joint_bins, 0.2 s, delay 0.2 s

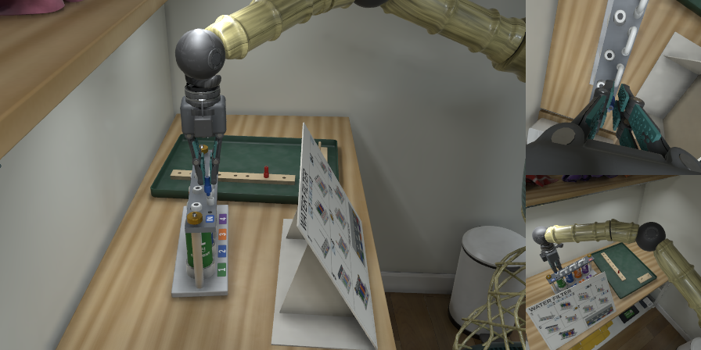R joints 116 3 57 60 -51 -79 134, 901 100 1052, 0 0 -100, -100 -3 0, 10. Torso joints 596. Base. Camera 814 1047 1557, -2 -88 -48, -100 2 0

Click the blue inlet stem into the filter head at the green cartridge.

127 128 127 128 128 129 128 0 128 128 128 128
